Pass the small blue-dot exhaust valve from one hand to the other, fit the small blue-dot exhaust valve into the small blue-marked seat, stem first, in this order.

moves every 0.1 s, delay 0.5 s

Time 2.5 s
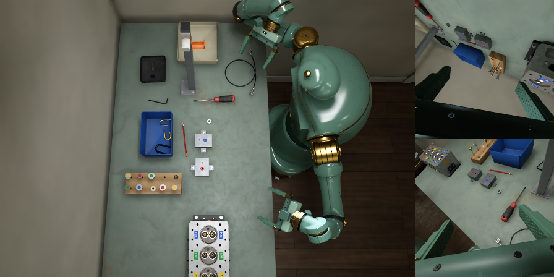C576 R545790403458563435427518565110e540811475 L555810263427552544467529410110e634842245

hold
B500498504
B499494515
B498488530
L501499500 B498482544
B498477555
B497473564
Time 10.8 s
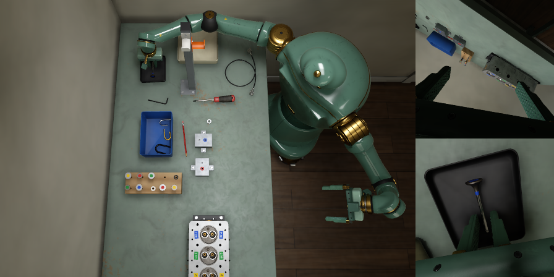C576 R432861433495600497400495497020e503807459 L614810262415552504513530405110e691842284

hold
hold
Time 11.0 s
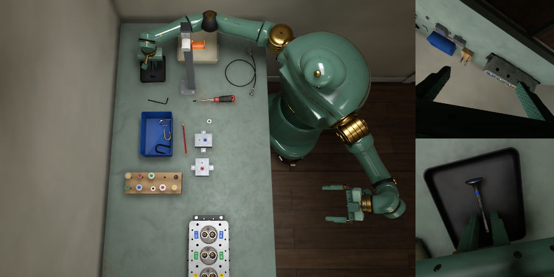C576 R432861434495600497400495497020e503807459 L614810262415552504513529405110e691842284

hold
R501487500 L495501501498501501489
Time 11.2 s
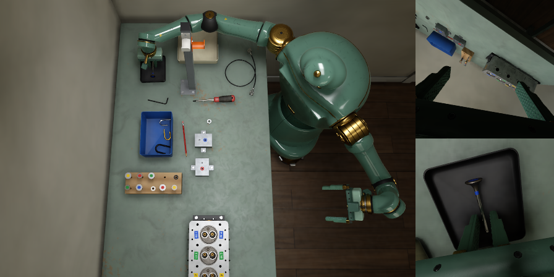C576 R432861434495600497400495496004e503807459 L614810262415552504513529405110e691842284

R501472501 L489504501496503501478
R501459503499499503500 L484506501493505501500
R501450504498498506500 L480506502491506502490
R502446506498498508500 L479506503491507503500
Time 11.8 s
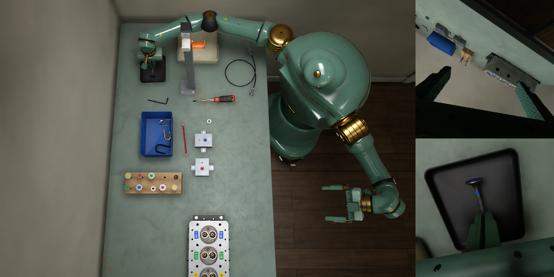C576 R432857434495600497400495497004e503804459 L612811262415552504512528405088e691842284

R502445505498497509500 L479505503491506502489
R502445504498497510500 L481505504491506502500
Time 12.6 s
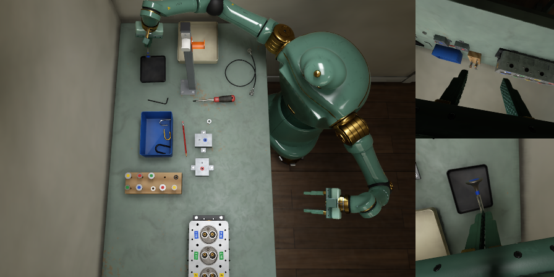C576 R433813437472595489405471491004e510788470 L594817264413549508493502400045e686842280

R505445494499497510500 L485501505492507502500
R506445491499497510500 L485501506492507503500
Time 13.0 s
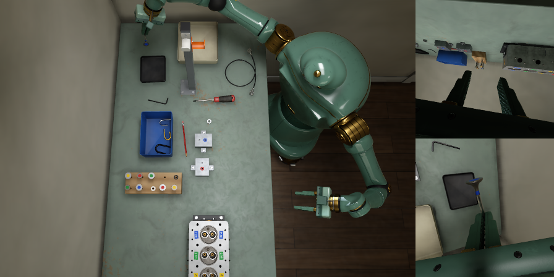C576 R434792437460591485410459488004e511783469 L587818265412547509484490402045e685842279

R510448484500498509500 L488500507492506503500e493499495
R512450480500498508500 L488499507492507503500
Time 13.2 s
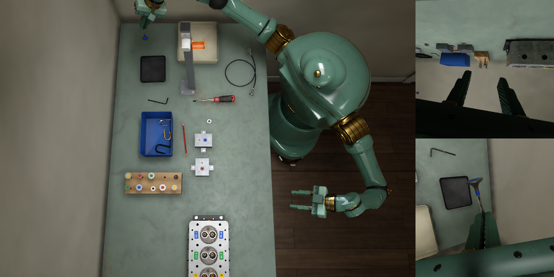C576 R436777436453587482414451486004e512775466 L582819267412547511478482404045e683839276

R514453475500498507500 L488498507491507503500
R517457471500498507500 L490498507491507503500
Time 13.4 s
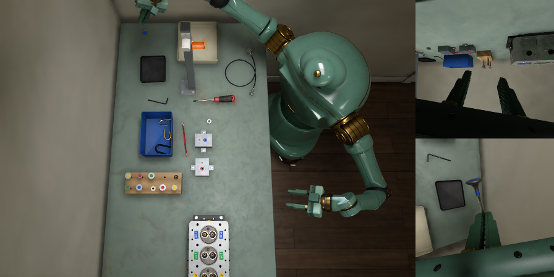C576 R437765434448583480418445484004e514769463 L579819268412546513473475407045e682838275

R519461468501498506500 L491498508492507503500
R522467464501498504500 L490497508492507503500
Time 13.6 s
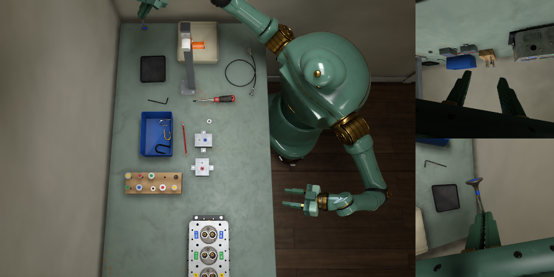C576 R438757432445580479421441483004e514766461 L577819269412546514470470409045e681838274

R524473460502498502500 L491497508492507503500
R526481458502499501500 L492497508492507503500
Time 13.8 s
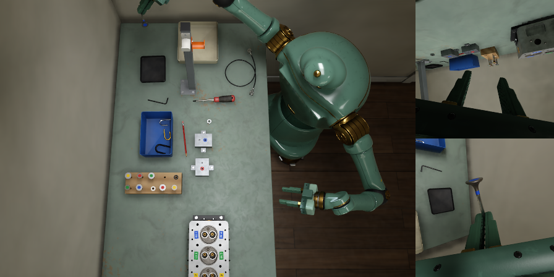C576 R441746428440577478425437482004e517759456 L574820270412545516466464413045e680837273

R528487456502499500500 L492496509491507503500
R528494456502499499500 L493495509491507503500
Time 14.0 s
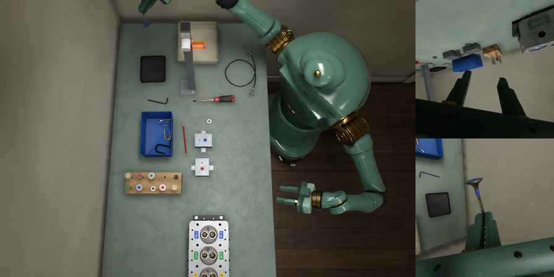C576 R445735420436573477429432481004e521751447 L571819272412544518462456419045e678835271

R529500455502500497500 L493495509492507503500
R530506455502500496500 L494495509492506502500
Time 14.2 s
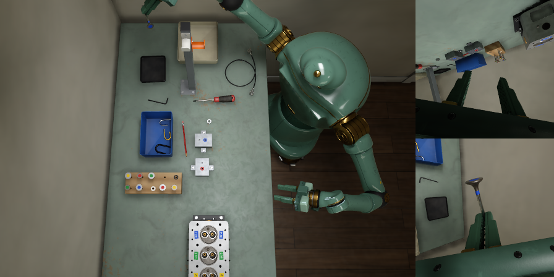C576 R450728412435572476431431479004e525746440 L568819274412544520458450424045e677833269

R530510456502500495500 L494495509491506503500
R530513459501500495500 L495494510491507503500
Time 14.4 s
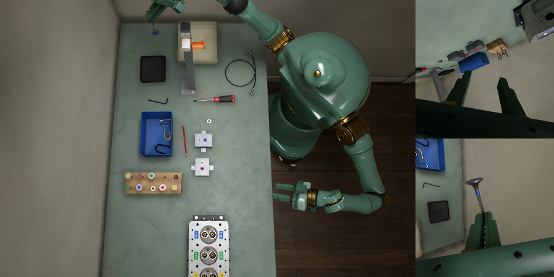C576 R456724402435572477431431477004e528744435 L566818275412543521456445429045e676832268

R531516459501500494500 L495494510492507503500
R531519460502500493500 L496494510492507503500
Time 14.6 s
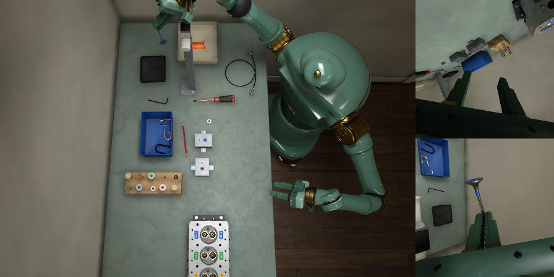C576 R461723395435573478431432476004e529743432 L565817277413543523454440434045e675831267

R531521460502500493500e508499480 L496494509492507503500
R530523461502500493500e507500481 L496493509492507502500
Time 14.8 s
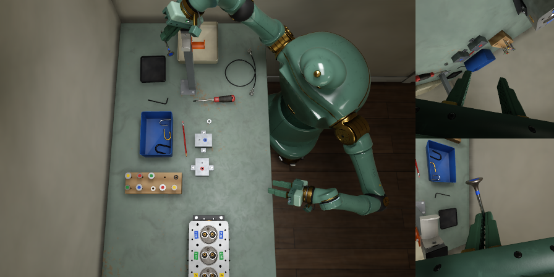C576 R467724385437575479429434475004e531742427 L563816279413543524452436440045e674829266

R530525463501501492500 L497492510492507502500
R531527464501501492500 L497492510491507503500
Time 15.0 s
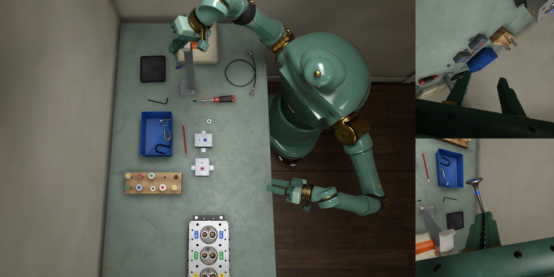C576 R475728374441578481426437475004e532741422 L562815281414543526450430449045e671827264

R531529465501500492500 L498493510491507503500
R531529466501500491500 L498492510492507503500
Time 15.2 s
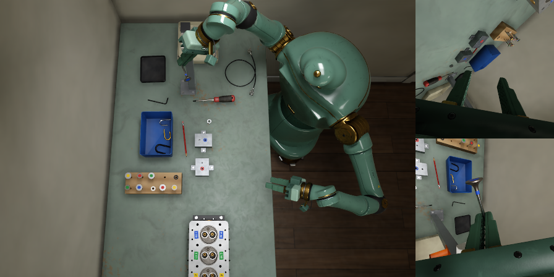C576 R482732365445581482423442474004e534741417 L561814283414543528449426456045e670827264

R531530467500501491500 L498491510492507503500
R531532468500501491500 L498491510491507502500
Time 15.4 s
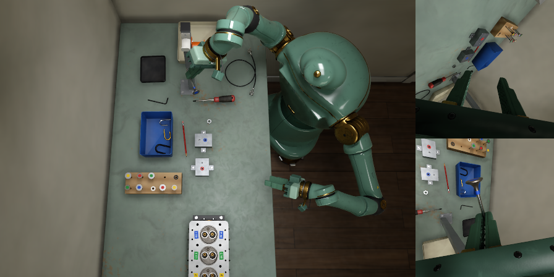C576 R489738356449584484420446473004e535742413 L560812285415544529448423464045e668825263

R530534469500500490500 L499491510491507502500
R530535471500500490500 L499491511492507503500
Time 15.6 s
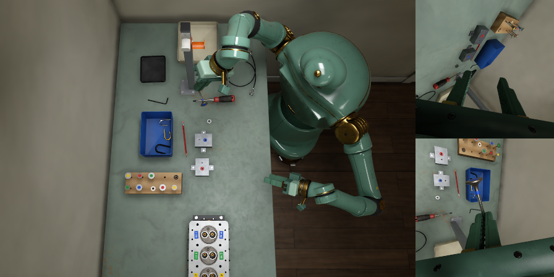C576 R494742350452587485418450473004e535742411 L559811287416544531448420470045e667825262

R530536472500501490500 L499491510492507503500
R530537474499501489500 L499491510492507502500
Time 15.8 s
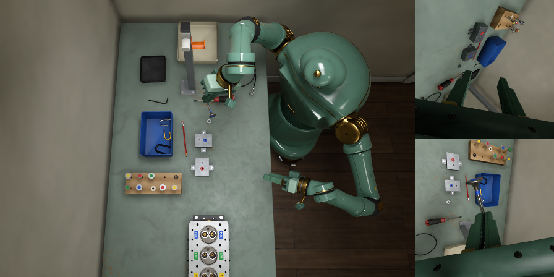C576 R502750341460590486414457473004e536745404 L558809289417544533448417480045e663824261

R530538475498500489500 L500490510492507502500
R530540478498500488500 L500490511492507503500
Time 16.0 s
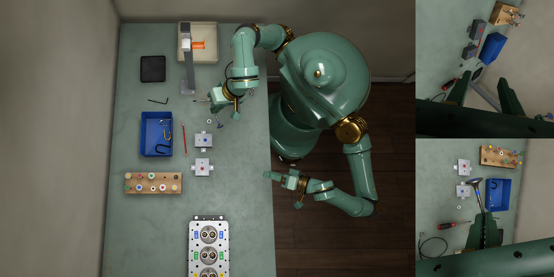C576 R507756336464592486412461474004e535747402 L558808291417545534448416486045e662824261

R530542480497500488500 L500490511491507503500
R528544484496500487500 L499490510491507502500
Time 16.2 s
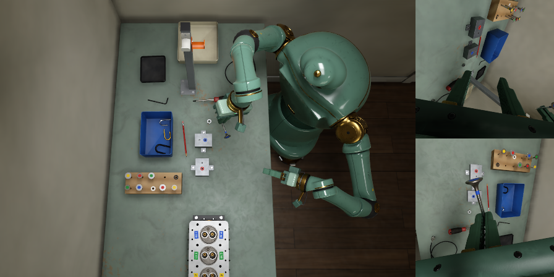C576 R515766328472595487408470474004e534752395 L557806294419546535450414496045e658822260

R526545489495500486500 L498491510492506502500
R522543496493499486500 L493496512494505502500
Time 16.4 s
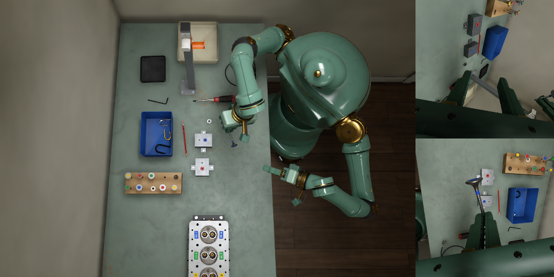C576 R522774322480597487406477475004e532757391 L557804296420547537451413504045e656821259

R517539502492499488500e474555505 L488501513495504501500
R511530507493500490500 L487504511
